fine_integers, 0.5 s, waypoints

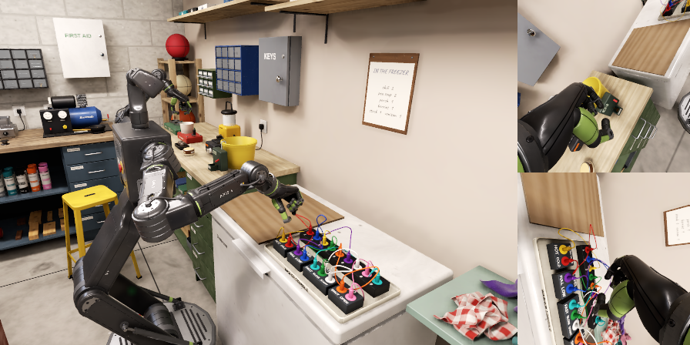R 364 -523 187, 31 -42 -85, 80 60 0, 18, tips 17 24 106, 17 70 108, 6 44 74, -10 40 66, -21 39 59. L 294 396 374, 0 2 -100, -87 49 1, 11, tips 18 -28 106, 17 -66 108, 6 -43 74, -10 -40 66, -21 -39 59. Base. Camera -190 -1291 686, 46 82 -34, 87 -49 0
36357,-52334,18668,11792,23545,-3283,1766,1691,2404,10627,1708,6987,10773,632,4354,7393,-993,4004,6637,-2102,3867,5926,29385,39613,37406,-15770,27058,214,1132,1754,-2830,10639,1735,-6580,10791,647,-4344,7450,-966,-4048,6582,-2103,-3923,5935,0,0,0

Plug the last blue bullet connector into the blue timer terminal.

31852,-57153,18268,10176,23576,-3238,1799,1693,2324,10598,1708,6999,10779,609,4400,7403,-1002,4030,6624,-2072,3869,5924,29449,39521,37272,-15776,27058,222,1162,1748,-2836,10638,1714,-6685,10775,568,-4350,7515,-971,-4039,6583,-2157,-3944,5928,-6,4,-5
